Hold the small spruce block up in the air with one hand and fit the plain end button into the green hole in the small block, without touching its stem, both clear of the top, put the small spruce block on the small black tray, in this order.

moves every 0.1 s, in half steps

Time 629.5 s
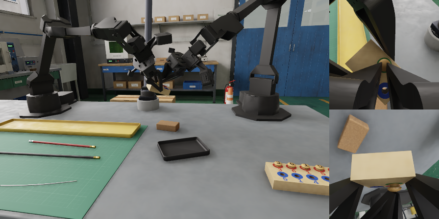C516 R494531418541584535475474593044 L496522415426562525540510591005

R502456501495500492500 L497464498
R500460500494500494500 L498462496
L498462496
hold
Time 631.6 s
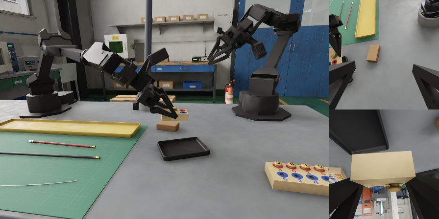C516 R507544380575566506498494600044 L538507425424565497519527595066

R522518410484520473500 L518498505
R514522438488514481500
R509522463493510489500
R508510484
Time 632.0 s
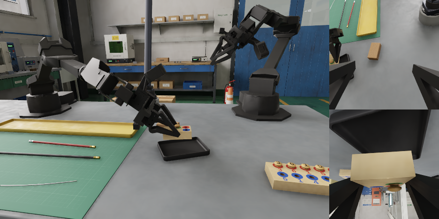C516 R508552370579561497505499600044 L539508425424565495518528594066

R505496492
R506486494
hold
hold
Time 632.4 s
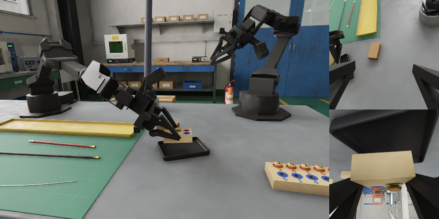C516 R509553370580560496505500600044 L539508425424565495518528594066

hold
R511482505500498496500
R517486511502498497500
R524494515504496498500
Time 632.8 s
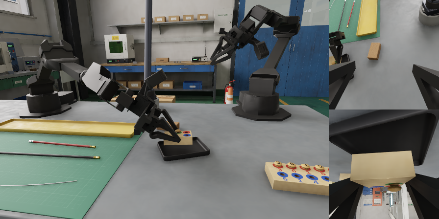C516 R509555370579561497505498600044 L539508425424565495518528594066

R527498517507496497500
R526502514
R519502507
R513502501
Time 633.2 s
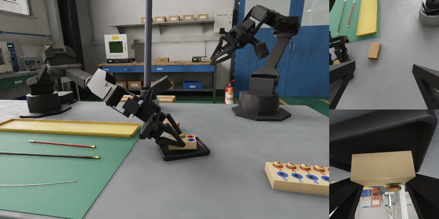C516 R512559373579561501503494600044 L539508425424565495518528594066

R509502501498500496500 L500496500
R507494500
R507486500
hold
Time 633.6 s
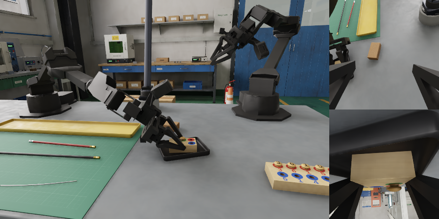C516 R512561373579561500504495600044 L539508425424565495518528594066

hold
R506488502499500497513
hold
hold
